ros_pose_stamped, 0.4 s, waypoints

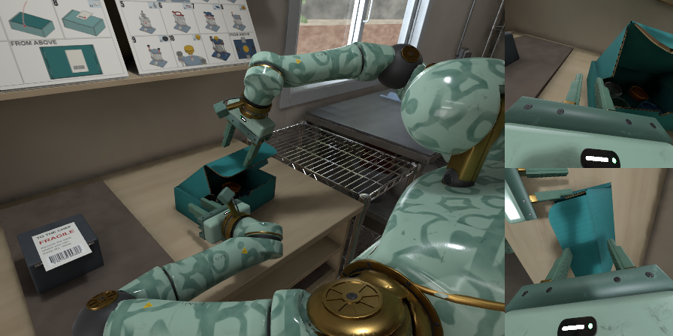R 577 30 192, 36 4 -93, 92 13 36, 66. L 574 145 82, 99 6 -13, 6 -100 1, 24. Base. Camera 37 471 521, 65 -59 -47, -65 -75 5
right_pose: {position: {x: 0.5774, y: 0.0301, z: 0.1918}, orientation: {x: 0.645, y: 0.743, z: 0.135, w: 0.122}}
right_gripper: {position: 0.0661}
left_pose: {position: {x: 0.5737, y: 0.1447, z: 0.0825}, orientation: {x: -0.751, y: -0.025, z: -0.659, w: 0.018}}
left_gripper: {position: 0.0240}
base: {forward: 0.0000, left: 0.0000, turn_left: 0.000}

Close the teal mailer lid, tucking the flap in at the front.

right_pose: {position: {x: 0.5836, y: 0.0305, z: 0.1611}, orientation: {x: 0.645, y: 0.741, z: 0.142, w: 0.126}}
right_gripper: {position: 0.0692}
left_pose: {position: {x: 0.5739, y: 0.1442, z: 0.0702}, orientation: {x: -0.753, y: -0.018, z: -0.657, w: 0.025}}
left_gripper: {position: 0.0243}
